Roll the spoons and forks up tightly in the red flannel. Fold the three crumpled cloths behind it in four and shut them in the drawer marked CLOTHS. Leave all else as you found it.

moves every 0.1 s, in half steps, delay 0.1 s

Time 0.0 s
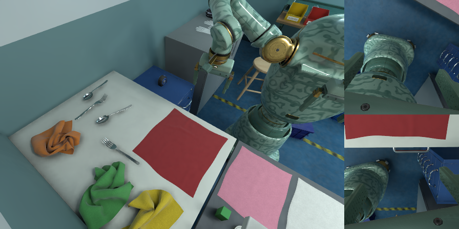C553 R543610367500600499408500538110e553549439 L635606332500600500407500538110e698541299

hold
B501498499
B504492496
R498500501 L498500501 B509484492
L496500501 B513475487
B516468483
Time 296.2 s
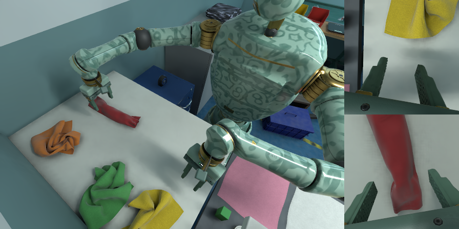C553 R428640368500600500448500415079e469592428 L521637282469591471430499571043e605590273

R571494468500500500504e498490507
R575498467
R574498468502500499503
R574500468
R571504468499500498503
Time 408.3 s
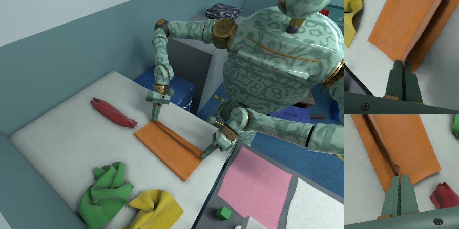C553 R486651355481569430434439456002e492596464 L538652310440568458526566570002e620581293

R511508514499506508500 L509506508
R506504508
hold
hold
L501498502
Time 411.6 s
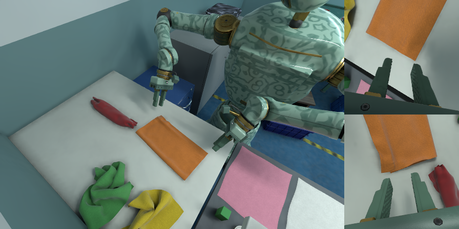C553 R489641368481580443436446445030e495586471 L548641316444578471537555575030e629567292

Re504476495 Le501490512
Re504476495 Le501490512
Re504476495 L500500500e503488513
Re504476495 Le503488513
Re504476495 Le503488513
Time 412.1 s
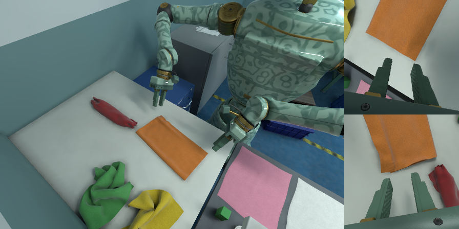C553 R489641367481580443436446445030e496580470 L548642316444578471537555575030e630564295

Re505476494 Le503488513
Re505476494 L500498500e502486516
R501498502e505474494 Le502486516
Re505474494 L501498502e502486516
Re505480494 Le501488514
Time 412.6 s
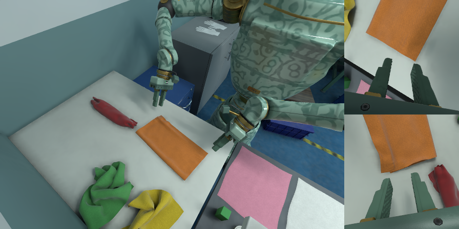C553 R489641367481580443436446445030e497573468 L548641316444578471537555575030e630561299

R500498503e505484496 L501498502e501490512
Re503486498 Le502492509
Re503488498 Le502492506
R502496499 L501496502
hold
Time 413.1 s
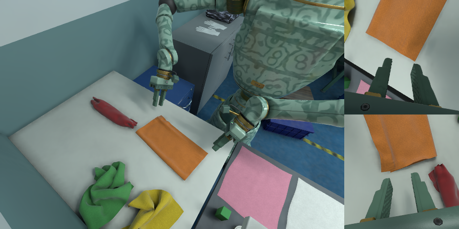C553 R489641368481580443436446445030e499569467 L548642317444578471537555575030e630558302

hold
hold
hold
hold
hold
R516498511504496495500
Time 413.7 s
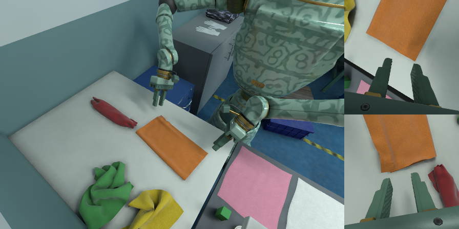C553 R489640367481580443436446445030e499569466 L548641317444578471537555575030e630558302

R536500523507492487500
R557502534511488479500
R573504542512484476497
R580508544510484480500
R582512543507486487500
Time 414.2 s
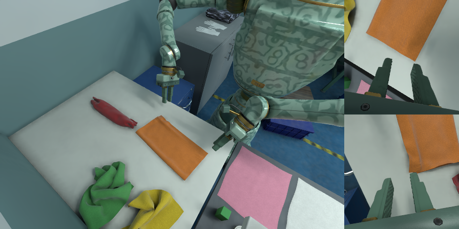C553 R502641375498586449435460436027e499566470 L548641316444578471537555575030e630558302

R582516540505488494500
R579520537502490499500
R577528534498492501500
R573536529496492501500
R565548515494490502500
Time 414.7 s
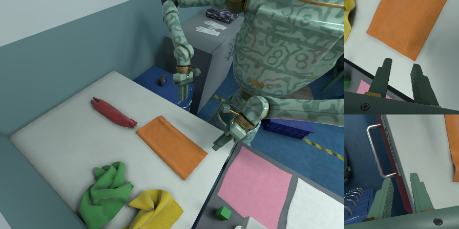C553 R523647385506587450440463429027e501566475 L548641316444578471537555575030e630558302

R554560498492488506500
R539570488487490510500
R529574488484494512500
R521568491481496512500
R515560493483498511500
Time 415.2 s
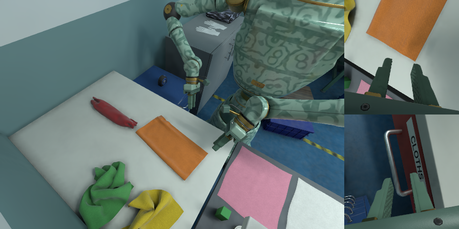C553 R534664384504581442449452429027e504579472 L548641316444578471537555575030e630558302

R508546494487498510500
R505532496491498507500 L502500499
R502516499
R500504500
hold
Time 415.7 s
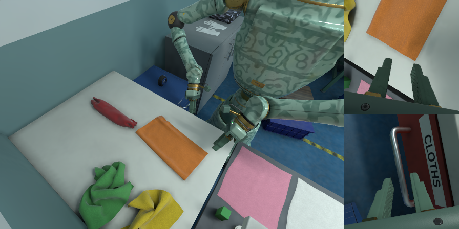C553 R536674383500576435453443433027e509589472 L548641316444578471537555575030e630558302

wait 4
R499500498
hold
hold
hold
R503510490498500501500
R501522479
